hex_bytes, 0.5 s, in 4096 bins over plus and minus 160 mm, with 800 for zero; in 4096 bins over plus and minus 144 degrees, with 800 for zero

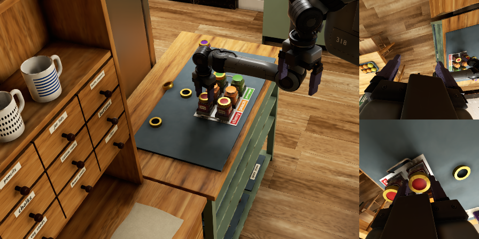R 9 1230 1491, 0 100 0, -73 0 69, 54. L 266 780 984, 0 100 0, -65 0 76, 94. Base. Camera 1333, -6 67 74, 100 8 0

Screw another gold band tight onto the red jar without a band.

7FB8128077FE7FEB8F8C4800800800800800800000800800800
